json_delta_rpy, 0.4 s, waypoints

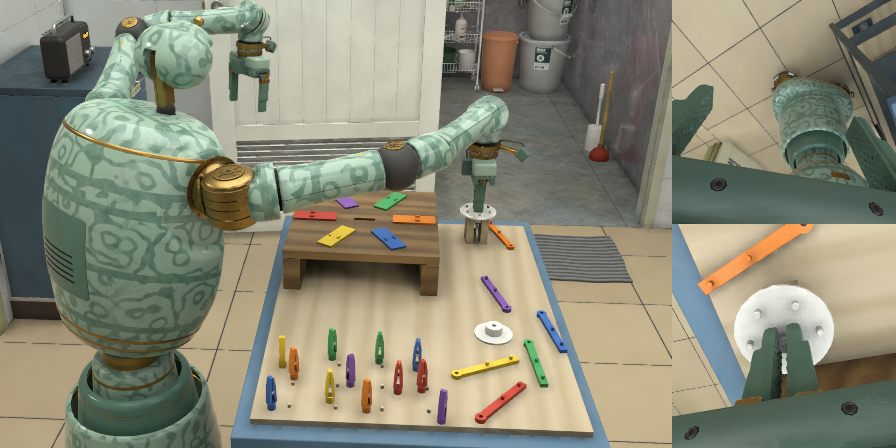R 678 -382 99, 0 0 -100, -72 -70 -1, 6. L 529 259 217, -10 0 -99, 0 -100 0, 110. Base. Camera -664 -1370 864, 61 66 -44, 74 -68 1

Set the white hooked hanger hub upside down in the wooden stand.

{"right": {"position": {"x": -0.2, "y": 0.2, "z": 19.5}, "grip": 0.00}, "left": {"position": {"x": 0.1, "y": 0.0, "z": -0.1}}, "base": {"forward": 0.1, "left": -0.1, "turn_left": 0.0}}
